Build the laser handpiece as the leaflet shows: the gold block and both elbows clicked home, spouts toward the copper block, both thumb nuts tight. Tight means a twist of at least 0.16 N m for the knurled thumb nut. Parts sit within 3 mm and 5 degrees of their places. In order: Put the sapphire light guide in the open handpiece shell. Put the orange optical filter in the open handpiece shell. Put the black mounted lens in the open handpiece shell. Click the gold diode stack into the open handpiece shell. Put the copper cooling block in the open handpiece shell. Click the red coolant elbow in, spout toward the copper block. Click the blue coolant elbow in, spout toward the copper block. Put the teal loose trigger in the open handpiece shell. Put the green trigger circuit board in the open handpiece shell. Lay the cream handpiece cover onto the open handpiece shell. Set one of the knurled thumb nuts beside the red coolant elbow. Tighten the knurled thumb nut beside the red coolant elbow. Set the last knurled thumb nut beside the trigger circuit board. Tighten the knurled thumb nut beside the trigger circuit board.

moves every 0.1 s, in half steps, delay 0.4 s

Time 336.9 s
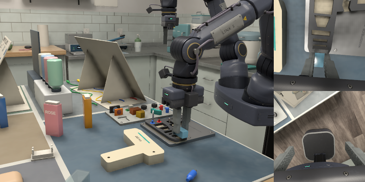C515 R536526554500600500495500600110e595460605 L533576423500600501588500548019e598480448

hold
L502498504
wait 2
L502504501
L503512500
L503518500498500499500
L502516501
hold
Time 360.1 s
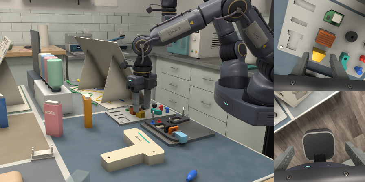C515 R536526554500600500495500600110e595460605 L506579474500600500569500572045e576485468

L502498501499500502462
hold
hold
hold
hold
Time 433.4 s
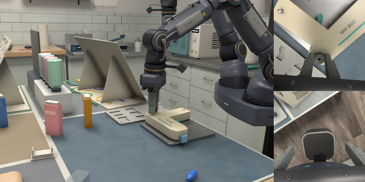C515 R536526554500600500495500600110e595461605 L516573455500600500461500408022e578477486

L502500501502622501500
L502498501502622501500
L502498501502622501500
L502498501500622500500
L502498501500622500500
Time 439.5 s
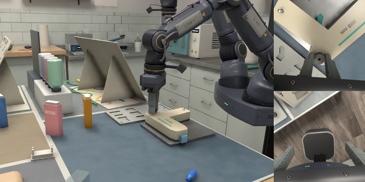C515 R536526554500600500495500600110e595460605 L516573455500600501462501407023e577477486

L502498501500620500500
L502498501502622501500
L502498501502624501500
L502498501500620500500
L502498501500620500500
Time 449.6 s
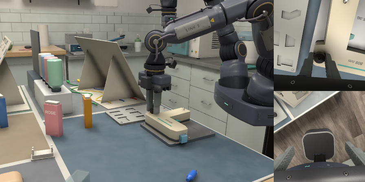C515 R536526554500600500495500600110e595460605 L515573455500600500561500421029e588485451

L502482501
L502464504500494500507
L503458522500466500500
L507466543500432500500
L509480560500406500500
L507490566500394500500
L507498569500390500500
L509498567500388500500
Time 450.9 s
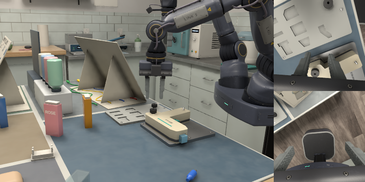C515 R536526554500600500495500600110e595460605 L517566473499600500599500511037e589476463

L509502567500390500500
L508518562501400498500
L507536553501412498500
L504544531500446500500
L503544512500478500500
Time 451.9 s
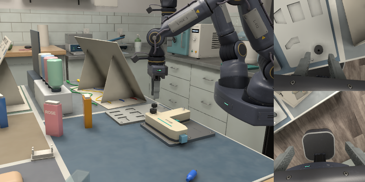C515 R536526554500600500495500600110e595460605 L520574501500600500485500599037e583472484

L498530496499498502493
L500538497
L500532500
L502518501
hold
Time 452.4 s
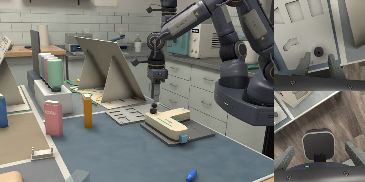C515 R536526554500600500495500600110e595460605 L520578501500600500484500599037e582473484

hold
L500498500502500501493
hold
L503498500500500500493
hold
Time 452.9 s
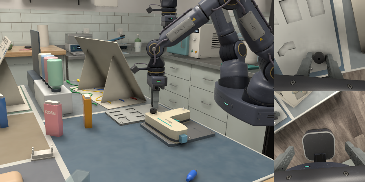C515 R536526554500600500495500600110e595460605 L520583501500600500484500599030e579476484

L502498501500500500493
L500498500500500500504
hold
hold
hold
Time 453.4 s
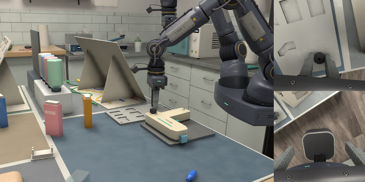C515 R536526554500600500495500600110e595460605 L520583501500600500484500599022e579475484

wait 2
L502470501
L503440500500498500500
L509416492500482500500
L518414481500462500500
L525436464500430500500
L535466449500404500500
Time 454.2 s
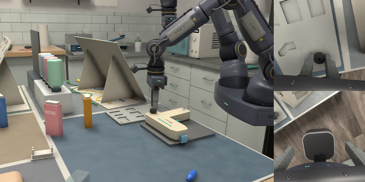C515 R536526554500600500495500600110e595460605 L520582500500600500484500599022e580475484

L540486442501388498500
L541490441500386500500
L541492441500384500500
L541492441500384500500
L542492439501382498500
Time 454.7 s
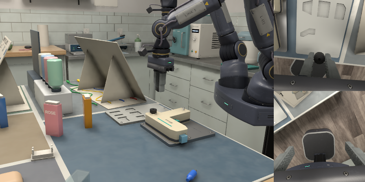C515 R536526554500600500495500600110e595460605 L524565493499600500441500581022e592466483

L543492442501384498500
L540492445498390499500
L538492448498396499500
L530494458500418500500e518494493
L520494470500442500500e512496491
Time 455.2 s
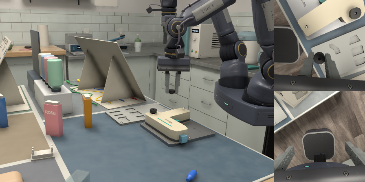C515 R536526554500600500495500600110e595460605 L534563478500600501401500489022e601462482

L511496486498472499500
L505498496498490499500
hold
hold
L499518502
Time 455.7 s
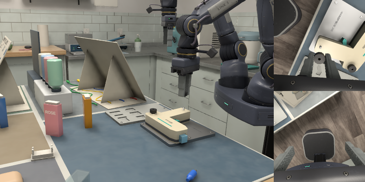C515 R536526554500600500495500600110e595460605 L542561466500600501439500421022e607460481

L499538502
L499546502
L500540503500500503500
L502532501
L502524501
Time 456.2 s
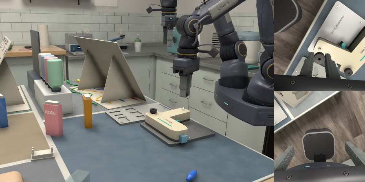C515 R536526554500600500495500600110e595460605 L543562465500600500442500418022e606460481

hold
L502504501
hold
hold
L502500501500546500500
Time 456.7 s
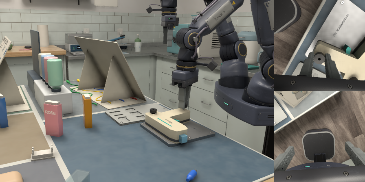C515 R536526554500600500495500600110e595460605 L542572465499600500442500418022e600462482

L500500503500592500500
L502500501499616502500
L502500501499620502500
L500500500499616502500
L500500500500618500500
L499500502500618500500
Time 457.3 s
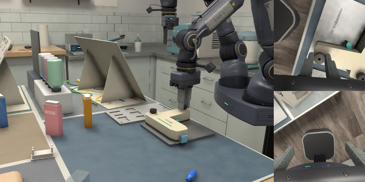C515 R536526554500600500495500600110e595460605 L543573465500600500421500439022e600462480

L499500502499618502500
L499500502499620502500
L499500502499618502500
L499500502499620502500
L499500502499618502500
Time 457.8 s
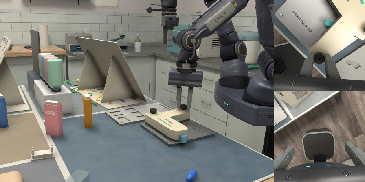C515 R536526554500600500495500600110e595460605 L543573465500600500407500538022e602464473

L499500502499620502500
L499500502499618502500
L499500502499616502500
L499500502499616502500
L499500502499620502500
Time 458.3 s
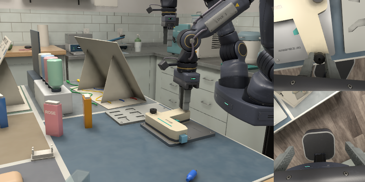C515 R536526554500600500495500600110e595460605 L543573465500600500487500599022e604465467

L500500503499620502500
L500500503499620502500
L500498503499620502500
L500498503499620502500
L500498503499616502500
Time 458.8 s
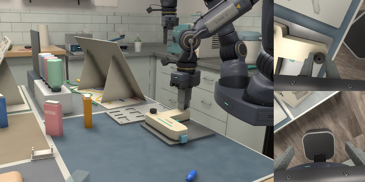C515 R536526554500600500495500600110e595460605 L543573465500600500578500562022e605467463

L500498503499616502500
L500498503499608502510
L502498501502572501507
hold
L502498501499504502500
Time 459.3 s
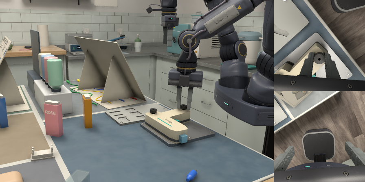C515 R536526554500600500495500600110e595460605 L543573465500600500593500462022e606469458

hold
hold
hold
hold
hold
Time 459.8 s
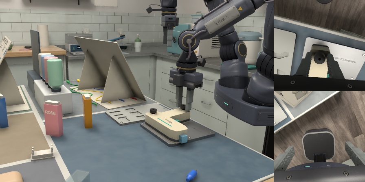C515 R536526554500600500495500600110e595460605 L542573465500600500561501421029e607470456

L502498501500452500500
L502498501500404500500
L500498503502378501500
L502498501502376501500
L502498501501380498500
L502498501501380498500
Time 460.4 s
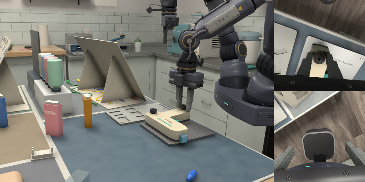C515 R536526554500600500495500600110e595460605 L543573465499600500577500436029e607469456

L502500501500376500500
L502500501500378500500
L503498502500380500500
L502498501500378500500
L502498501502380501500
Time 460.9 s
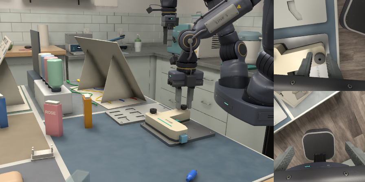C515 R536526554500600500495500600110e595460605 L542573465499600500592500539029e606467461

L502498501502376501500
L502498501501376498500
L502498501501378498500
L502500501500380500500
L503498502500376500500
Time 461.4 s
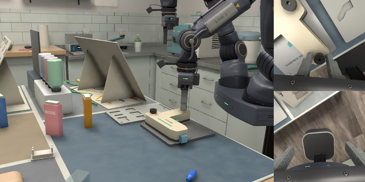C515 R536526554500600500495500600110e595460605 L542573465499600500508500600029e604465466

L503498502502380501500
L502498501502380501500
L502500501500378500500
L502498501500378500500e491498521
L502498501500380500500
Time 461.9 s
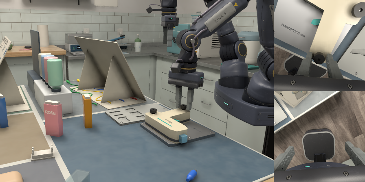C515 R536526554500600500495500600110e595460605 L542573465500600500415500553029e602464472

L503498500500380500500
L502498501500380500500
L502498501502386501493
L502498501502426501500
L502498501500470500500
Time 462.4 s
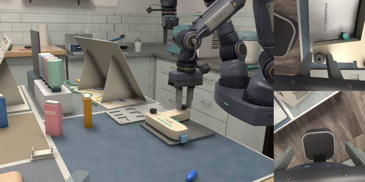C515 R536526554500600500495500600110e595460605 L542573465500600500414500449029e601463478

hold
hold
L502500501500502500493
hold
L502500501500500500493
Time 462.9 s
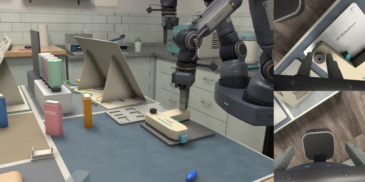C515 R536526554500600500495500600110e595460605 L542573465499600500463500407024e599462484

L502500501500508500504
L502500501500548500500
L502500501500594500500
L502500501500616500500
L503500500500622500500
L503500500500622500500
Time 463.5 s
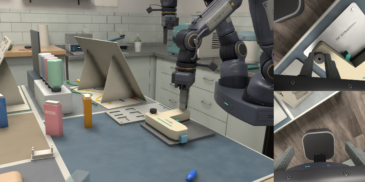C515 R536526554500600500495500600110e595460605 L542573465499600500461500408022e599462484

L502500501500622500500
L500500500499622502500
L500500500499622502500
L500500500499620502500
L500500500499622502500
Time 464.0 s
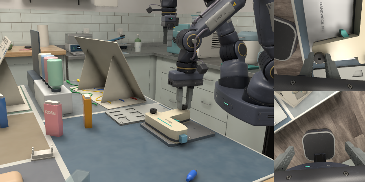C515 R536526554500600500495500600110e595460605 L543573465500600500402500480022e601463476

L500500500499622502500
L500500500499622502500
L500500500499624502500
L499500502499624502500
L499500502499622502500
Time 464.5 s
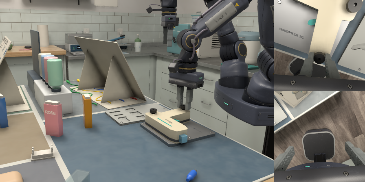C515 R536526554500600500495500600110e595460605 L543573465500600501437499577022e603464470

L499500502499620502500
L499500502499620502500
L499500502499620502500
L500500503500622503500
L500500503500624503500
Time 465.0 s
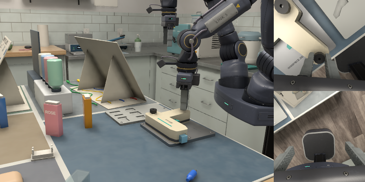C515 R536526554500600500495500600110e595460605 L543573465500600501540499592022e605466465

L500500503500622503500
L500500503499624502500
L500500503499624502500
L500500503500612503510
L500500503502574501507
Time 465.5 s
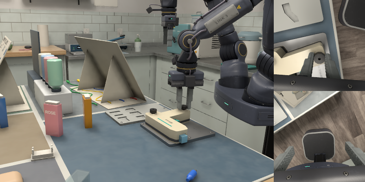C515 R536526554500600500495500600110e595460605 L543573465500600500600500508023e606468460

hold
L502498501500506500500
hold
hold
hold
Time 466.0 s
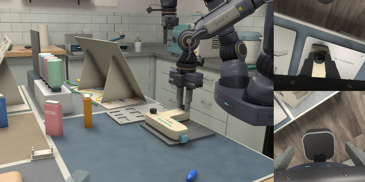C515 R536526554500600500495500600110e595460605 L542573465500600500563500423023e607470456

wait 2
L503500502500450500500
L503500502500402500500
L500498503500382500500
L499496502500380500500
L502498501500380500500
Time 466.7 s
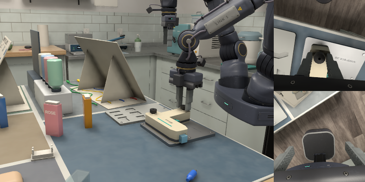C515 R536526554500600500495500600110e595460605 L542573465500600500561500421029e607470456

L502498501500378500500
L502498501500378500500
L502498501500378500500
L503498502500378500500
L502498501500380500500
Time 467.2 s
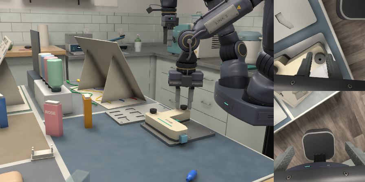C515 R536526554500600500495500600110e595460605 L542573465500600500600500507029e606468460

L502498501500378500500
L502500501500378500500
L502500501500378500500
L502498501502380501500
L502498501502380501500
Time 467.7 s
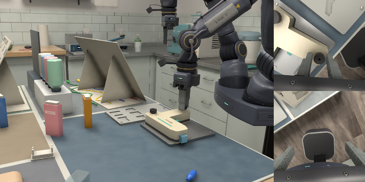C515 R536526554500600500495500600110e595460605 L542573465500600500540500592029e605466465

L502498501500378500500
L502498501501378498500
L502498501502380501500e495498516
L502498501500378500500
L503498502500380500500
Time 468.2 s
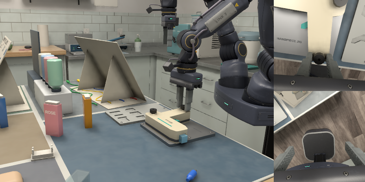C515 R536526554500600500495500600110e595460605 L542573465499600500437499578029e603464471

L502498501500380500500
L502500501500378500500
L502498501502376501500
L502498501502388501493
L503498500500428500500
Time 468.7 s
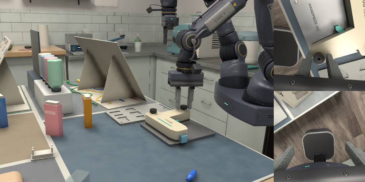C515 R536526554500600500495500600110e595461605 L542573465500600500402500480029e601463476

L502498501500470500500
hold
hold
L502500501500502500493
hold
